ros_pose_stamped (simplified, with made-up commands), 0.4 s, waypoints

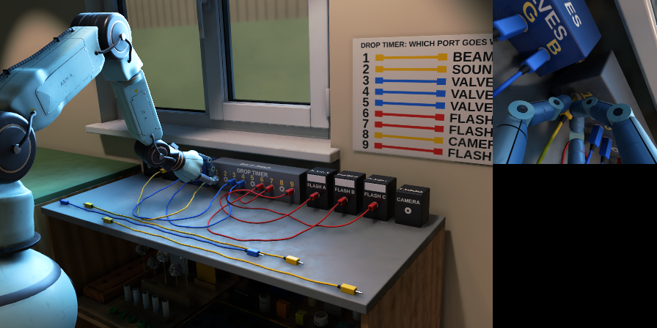R 669 144 52, 86 -4 -52, 22 -88 42, 2, tips 0 -13 145, 2 1 140, -10 8 145. Base. Camera -403 -844 484, 76 60 -27, 61 -79 -6
pose: {position: {x: 0.6693, y: 0.1443, z: 0.0522}, orientation: {x: 0.847, y: 0.203, z: 0.472, w: 0.136}}
gripper: {position: 0.0021}
thumb: {thumb_x: 0.0000, thumb_y: -0.0126, thumb_z: 0.1452}
index: {index_x: 0.0017, index_y: 0.0007, index_z: 0.1401}
middle: {middle_x: -0.0096, middle_y: 0.0083, middle_z: 0.1453}
base: {forward: 0.0000, left: 0.0000, turn_left: 0.000}

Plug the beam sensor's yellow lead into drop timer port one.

pose: {position: {x: 0.6820, y: 0.1437, z: 0.0512}, orientation: {x: 0.846, y: 0.203, z: 0.474, w: 0.136}}
gripper: {position: 0.0000}
thumb: {thumb_x: 0.0000, thumb_y: 0.0034, thumb_z: 0.1362}
index: {index_x: -0.0078, index_y: -0.0045, index_z: 0.1327}
middle: {middle_x: 0.0099, middle_y: -0.0059, middle_z: 0.1313}
base: {forward: 0.0001, left: 0.0000, turn_left: 0.000}
